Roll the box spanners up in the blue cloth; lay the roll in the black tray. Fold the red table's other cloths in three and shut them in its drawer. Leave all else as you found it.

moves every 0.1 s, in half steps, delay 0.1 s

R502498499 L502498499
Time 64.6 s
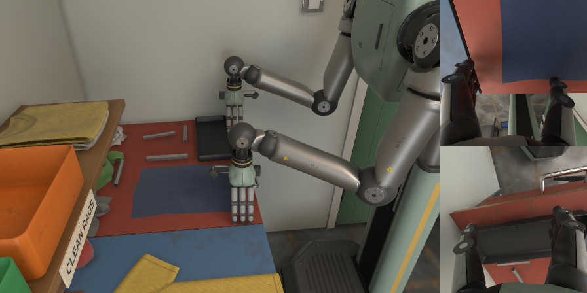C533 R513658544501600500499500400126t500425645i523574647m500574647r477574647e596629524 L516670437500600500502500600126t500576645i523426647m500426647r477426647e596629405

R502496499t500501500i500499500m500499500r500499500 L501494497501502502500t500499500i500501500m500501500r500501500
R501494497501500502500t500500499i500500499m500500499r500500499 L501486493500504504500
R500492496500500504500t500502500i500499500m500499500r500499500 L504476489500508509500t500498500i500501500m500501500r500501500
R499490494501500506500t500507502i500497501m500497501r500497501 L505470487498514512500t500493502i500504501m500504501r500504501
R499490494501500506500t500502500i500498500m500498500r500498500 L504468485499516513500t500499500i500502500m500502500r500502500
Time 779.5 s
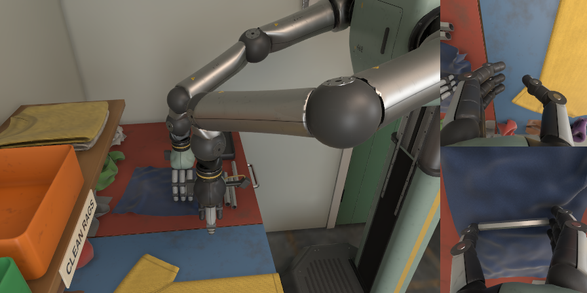C533 R470671461501600498497499400126t500427645i523572646m500571647r477572647e528567497 L494650397499600500504500400030t500525645i523477647m500477647r477477647e546550353

R508492504t500497499i500502500m500502499r500501500
R508486504t500494497i500505498m500505497r500504498
R509482503t500499500i500501500m500502500r500501500
R511478503t500497498i500503498m500504498r500504498
R513476502t500502501i500499501m500500501r500500501
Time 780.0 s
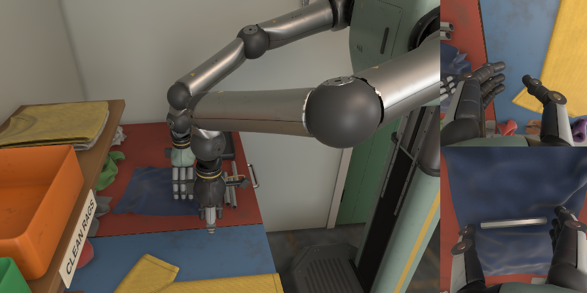C533 R471668461501600498497498400126t500422644i523576646m500576646r477576646e527565500 L494650397500600500504500400030t500525645i523477647m500477647r477477647e546550353

R517478501t500498499i500502499m500502499r500502499
R523480499t500501500i500500501m500499500r500499500
R533484498t500497498i500503498m500503498r500503498e494484527
R543488496500496500500t500501500i500499500m500499500r500499500
R551492496t500497498i500503498m500504498r500503498
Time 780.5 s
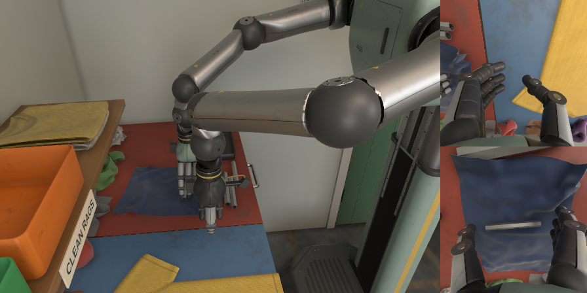C533 R476664461500600498497498400126t500421643i523577645m500577645r477577645e524561508 L494650397500600500504500400030t500525645i523477647m500477647r477477647e546550353

R555494494500496500500t500499500i500501500m500501500r500501500
R557496494500494500500t500496498i500504498m500504498r500504498
R557496494499494498500t500499500i500500499m500500501r500501500
R555496494497496499500t500497498i500503498m500503498r500503498
R553498495500496500500t500501500i500499500m500499500r500499500
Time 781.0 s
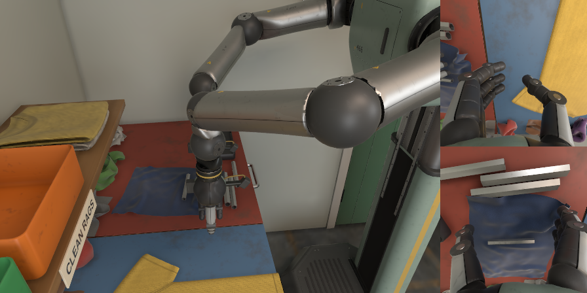C533 R490663459500600498502498400126t500419642i523579644m500580644r477580644e524560518 L494650397499600500504500400030t500525645i523477647m500477647r477477647e546550353

R551498496500496500500t500498498i500503498m500502498r500502498
R548496493500496500500t500499500i500501500m500500499r500500499
R539496496500496500500t500495498i500504498m500504498r500504498
R533496498t500493496i500507496m500507496r500507496
R521498499t500491493i500509493m500510493r500510493
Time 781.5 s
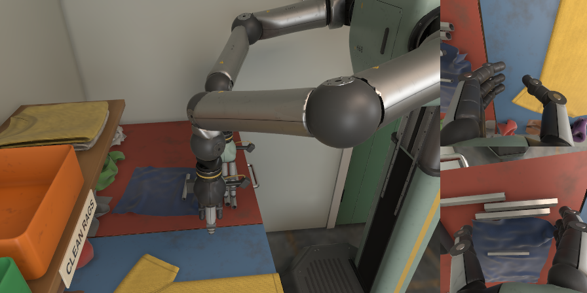C533 R502662457500600498505498400126t500416640i523582642m500582642r477582642e524561522 L494650397499600500504500400030t500525645i523477647m500477647r477477647e546550353

Rt500489491i500511492m500512492r500512492
Rt500489490i500511492m500512492r500512492
hold
Ri500505497m500504497
Rt500497498
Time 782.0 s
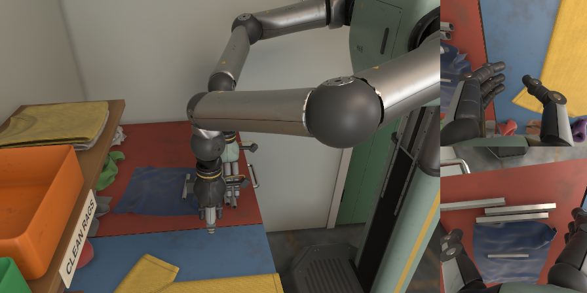C533 R504662457500600498505498400126t500404630i523596633m500597632r477597632e524561523 L494650397500600500504500400030t500525645i523477647m500477647r477477647e546550353

R502498499
R499498498
hold
hold
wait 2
R507498502 L507498502 B502500500
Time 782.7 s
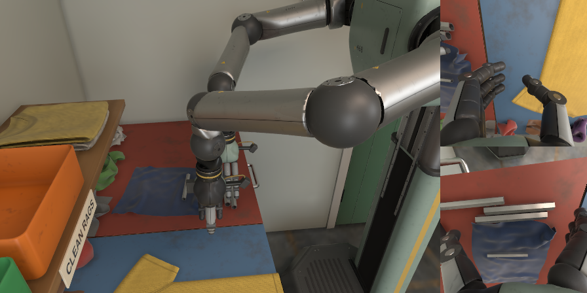C533 R504662456500600498505498400126t500401628i523598631m500597632r477597632e524561522 L494650397500600500504500400030t500525645i523477647m500477647r477477647e546550353

R511498503e499496496 L511498503 B504500500
R513500502 L513498502 B506500500
R515500501 L515500501 B507500500
R520500504 L520500504499500498500 B509500500
R525498505 L525498505 B511500500
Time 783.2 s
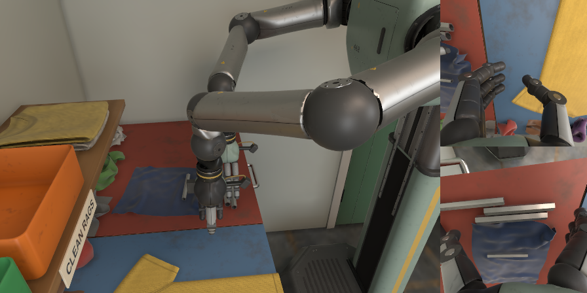C533 R504662456500600498505498400126t500401628i523598631m500597632r477597632e522561523 L495650397500600500504500400030t500525645i523477647m500477647r477477647e545551351

R527498504 L527498504 B513500500
R528498503 L528498503 B514500500
R530498503 L530498503 B515500500
R533498504 L533498504 B516500500
R533500504 L535498503 B516500500
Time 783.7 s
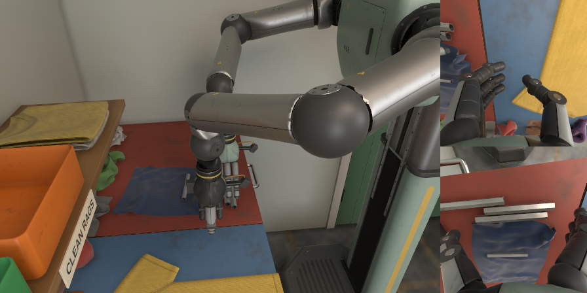C533 R504662456500600498505498400126t500401628i523598631m500597632r477597632e515562524 L495650397500600500504500400030t500525645i523477647m500477647r477477647e540551347

R533500504 L533498504 B516500500
R534498506 L533498504 B515500500
R533498504 L531498505 B515500500
R530498503 L530498503 B514500500
R527498504 L528498503 B513500500
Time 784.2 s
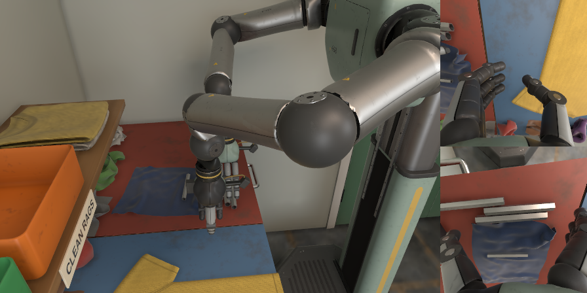C533 R504662456500600498506498400126t500401628i523598631m500597632r477597632e506563526 L495650397500600500504500400030t500525645i523477647m500477647r477477647e534552342

R525498505 L524500503e504496494 B512500500
R522498503 L522500503 B511500500
R520498502e499498496 L518498503 B509500500
R516500503e499498496 L516498503 B506500500
R511498503 L511498503 B504500500
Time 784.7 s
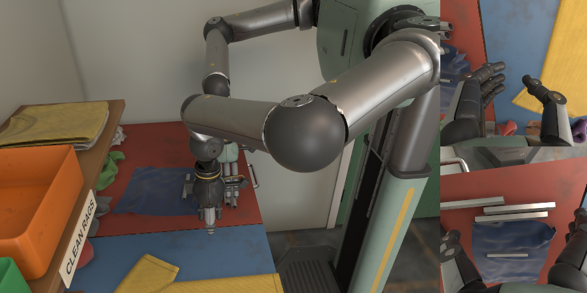C533 R503662456500600498506498400126t500401628i523598631m500597632r477597632e500564525 L494650397500600500504500400030t500525645i523477647m500477647r477477647e530551340

hold
hold
L503498501
hold
hold
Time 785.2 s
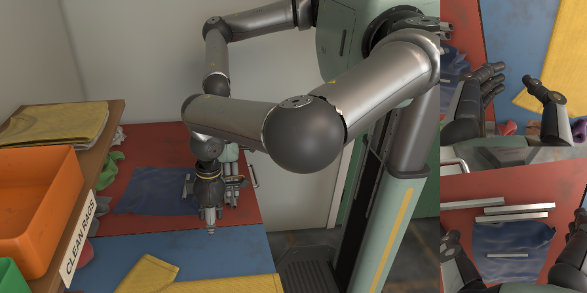C533 R504662456500600498506498400126t500401628i523598631m500597632r477597632e500563526 L495650397500600500504500400030t500525645i523477647m500477647r477477647e529551340

hold
R503504501t500501501i500499501r500499501
R503510501t500502502i500498501m500498501r500498501
R501516502i500499501m500499501r500499501
R501518502t500504503i500498502m500497502r500498502
R503520503t500502502i500498501m500498501r500498501
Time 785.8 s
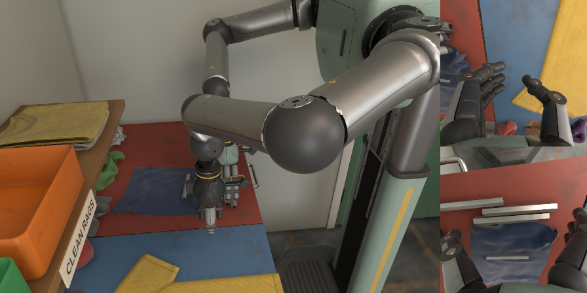C533 R503665456500600498505498400126t500403630i523597632m500596633r477596633e500565525 L494650397500600500504500400030t500525645i523477647m500477647r477477647e529551340

R503520503t500503502i500499501m500499501r500499501
R501520502t500501501i500501499r500501499
R501518502m500501500
R503516501t500503502i500499500m500498501r500499500
R503512501t500499500i500500499m500500499r500499500
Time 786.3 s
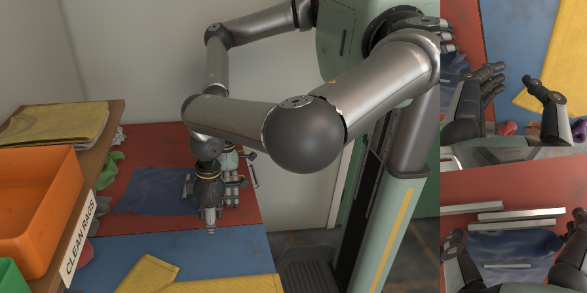C533 R504671457500600498506498400126t500406632i523596633m500594634r477596633e501569525 L494650397500600500504500400030t500525645i523477647m500477647r477477647e529551340

R503506501t500501500i500501499m500502498r500501499
Rt500499499i500498501m500500499r500499500
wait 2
Rm500501500
hold
Rt500501501i500498501m500500501r500499501
Ri500499501m500498501r500498501
R501498502t500504503i500497502m500496502r500497502
Rt500502502i500497502m500499500
Rt500501501i500499501r500499501
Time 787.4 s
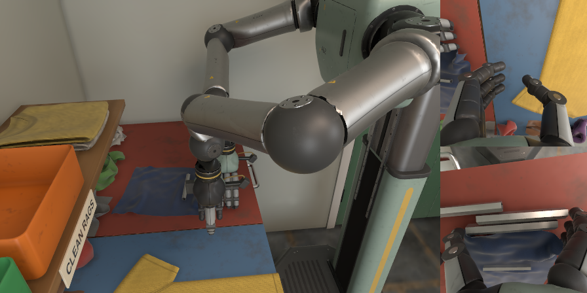C533 R504672457500600498506498400126t500407633i523592635m500591636r477591635e501569525 L494650397500600500504500400030t500525645i523477647m500477647r477477647e529551340

Rt500504503i500497502m500499501r500498502
Rt500505503i500497502m500498501r500497502
R501500504i500496502
Rt500504503i500496503m500497502r500497502
Rt500503502i500496502r500498501
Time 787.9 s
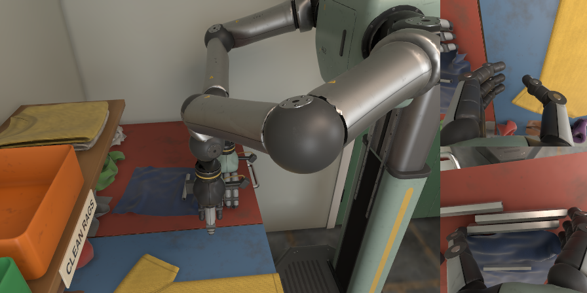C533 R503672457500600498506498400126t500411636i523591636m500589636r477588638e501569525 L494650397500600500504500400030t500525645i523477647m500477647r477477647e529551340

hold
Rt500503502i500495503m500498501r500498501
hold
hold
R501498504t500502501m500499501r500499501
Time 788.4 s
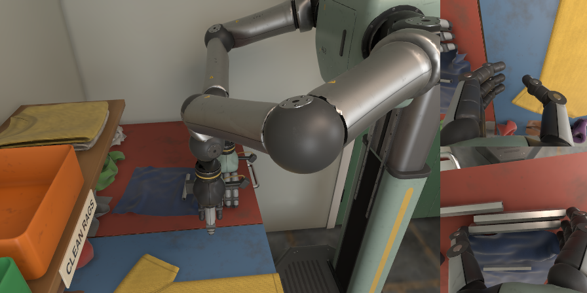C533 R503672457500600498506498400126t500414638i523589637m500587638r477585639e501569525 L494650397500600500504500400030t500525645i523477647m500477647r477477647e529551340

Rt500503501i500496502m500498501r500498501
Rt500504502i500496502m500497502
Rt500504502i500496502r500498501
Rt500505502m500496502r500498501
Rt500505503i500497502
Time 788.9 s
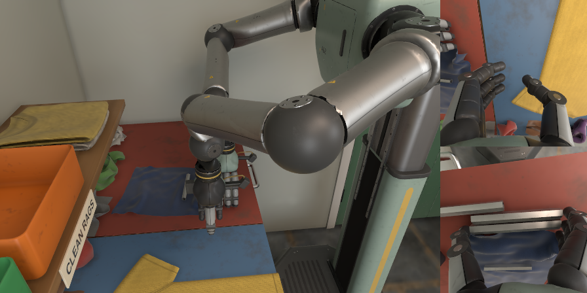C533 R503672457500600498506498400126t500415639i523586639m500587638r477583640e501569525 L494650397500600500504500400030t500525645i523477647m500477647r477477647e529551340

Rt500506503i500497502r500498501
Ri500497502m500495503r500498501
R501500504i500497502
Rr500499501
Rt500505503
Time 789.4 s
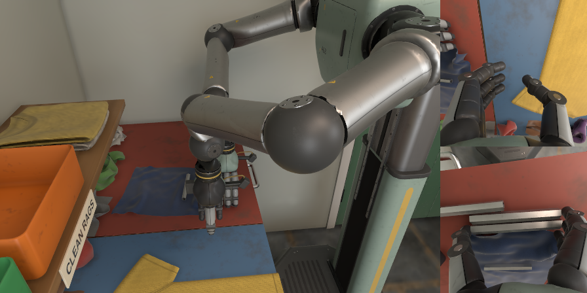C533 R503672457500600498506498400126t500417640i523584640m500589637r477581641e501569525 L494650397500600500504500400030t500525645i523477647m500477647r477477647e529551340

Rt500505503i500498501m500493504r500499501
Ri500497501
Rt500506503i500496502m500492505r500498501
Rt500507503
Rm500491505
Rr500499501
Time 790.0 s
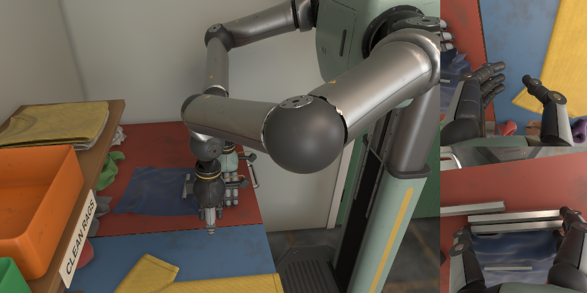C533 R503672457500600498506498400126t500418641i523581641m500589638r477579643e501569525 L494650397500600500504500400030t500525645i523477647m500477647r477477647e529551340

Rt500506503i500498501r500499501
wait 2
Rt500507503m500490505r500499500
Ri500498501
R503498501
R503494501
R503490501
R503484501i500498501
R503482501
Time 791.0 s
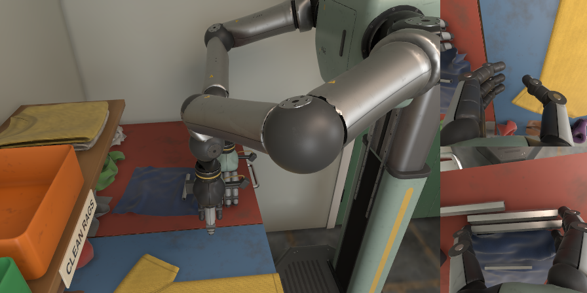C533 R504671457500600498506498400126t500419641i523580642m500589638r477578643e501568526 L494650397500600500504500400030t500525645i523477647m500477647r477477647e529551340

R503480501
R503478501
R503478501
R503482501
R503484501t500507503
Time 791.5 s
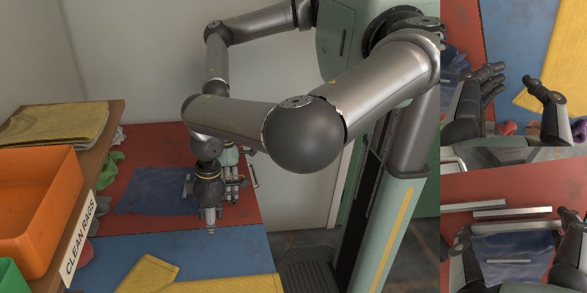C533 R504666457500600498506498400126t500419641i523579643m500589638r477578643e501566526 L494650397500600500504500400030t500525645i523477647m500477647r477477647e529551340

R503486501
R503492501498498501500
hold
R503498501500500500500
hold
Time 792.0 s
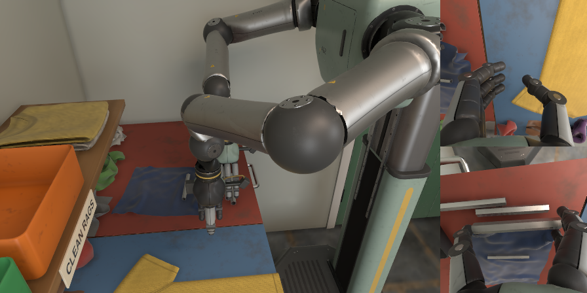C533 R504664457500600498506498400126t500419641i523579643m500589638r477578643e500565527 L494650397500600500504500400030t500525645i523477647m500477647r477477647e529551340

hold
R492498503
R482496504500502500500
R475496506500504500500
R468496506500504500500
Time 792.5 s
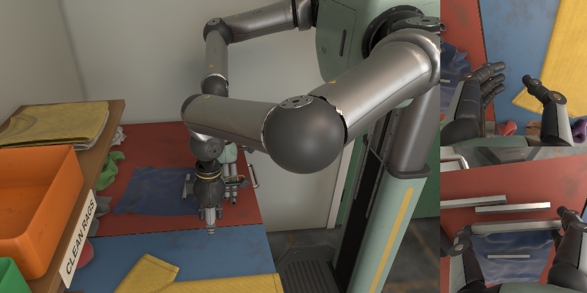C533 R502664458500600498506498400126t500419641i523579643m500589638r477578643e500565527 L494650397500600500504500400030t500525645i523477647m500477647r477477647e529551340

R465496507500504500500e497490499
R465496507500506500500e497490499
R463496508499506503500e498492501
R461496509499504503500
R461496509500504500500
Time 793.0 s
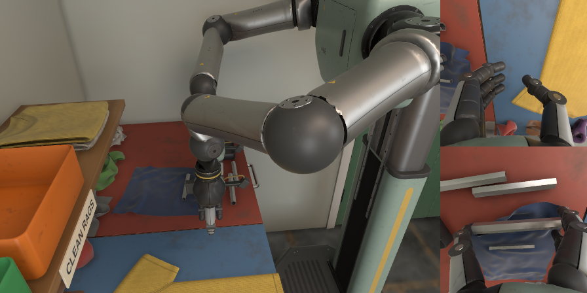C533 R492663459500600498501498400126t500419641i523579643m500589638r477578643e500563528 L494650397500600500504500400030t500525645i523477647m500477647r477477647e529552340

R462498506500504500500
R461502504500504500500
R463506504
R465512503501502502500
R470516504
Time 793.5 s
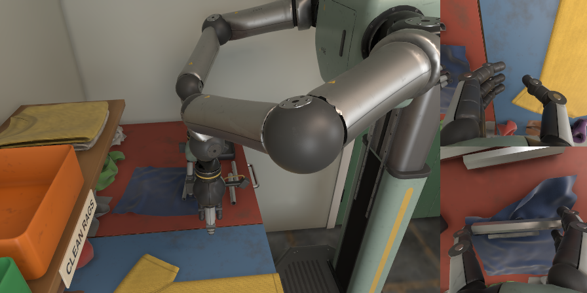C533 R481664460500600498498498400126t500419641i523579643m500589638r477578643e500562526 L494650397500600500504500400030t500525645i523477647m500477647r477477647e529552340

R478520503
R486520502
R492520503
R496516501
R501510502
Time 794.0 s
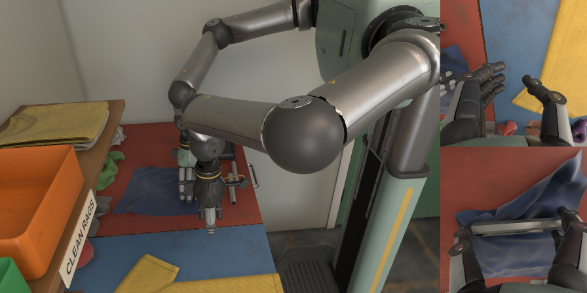C533 R475670461500600499497499400126t500419641i523579643m500589638r477578643e500565523 L494650397500600500504500400030t500525645i523477647m500477647r477477647e529552340

hold
hold
hold
hold
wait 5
R503500501497500499500t500506503
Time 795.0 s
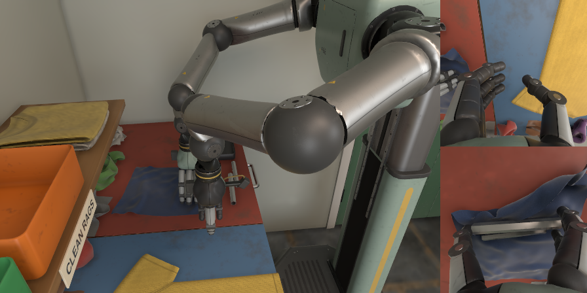C533 R475671461499600499497499400126t500419641i523579643m500589638r477578643e500566523 L494650397500600500504500400030t500525645i523477647m500477647r477477647e529552340

Rt500503502i500502500m500492505r500502500
Rt500497498i500506497m500496502r500507497
Rt500493496i500509495m500499500r500510495
Rt500495497i500505497m500497502r500506497
R501496502t500492495i500506496m500501499r500506496
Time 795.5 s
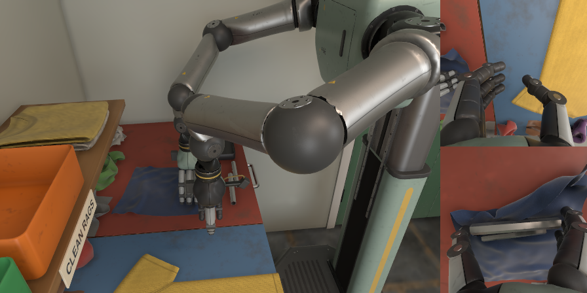C533 R475671461500600498497498400126t500415638i523585640m500588638r477585640e500566523 L494650397500600500504500400030t500525645i523477647m500477647r477477647e529552340

R503490501t500496498i500502499m500500499r500502498
R506482500t500494496i500505496m500504497r500505496
R513476500t500495496i500505496m500505496r500506496
R523472499
R532474500500498500500t500500499i500501500m500500499r500500499
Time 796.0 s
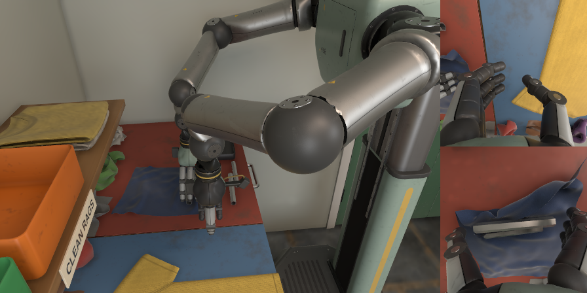C533 R476668461500600498497498400126t500407634i523591636m500591635r477591636e500564524 L494650397500600500504500400030t500525645i523477647m500477647r477477647e529552340

R543478496t500499499i500501499m500501499r500500499e499488509
R555486494499496498500t500500501i500499500m500500501e499494504
R561494495499494498500t500499500r500501500e501502504
R563498494500494500500m500499500
R565498493500496500500t500501500m500499500r500499500
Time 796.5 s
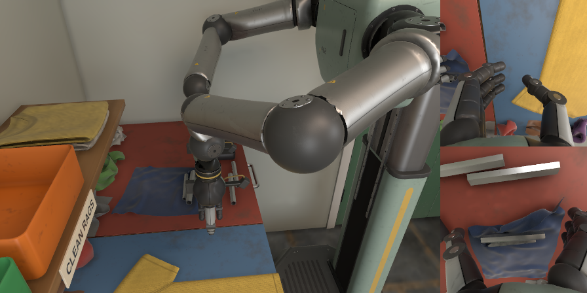C533 R491664459500600498501498400126t500406633i523591635m500592635r477592635e500563527 L494650397500600500504500400030t500525645i523477647m500477647r477477647e529551340

R565498493500496500500t500502501i500500501m500499501r500498501
R559498495500494500500
R553498495
R545500496500498500500m500499500e499502492
R535500497500498500500e496492489
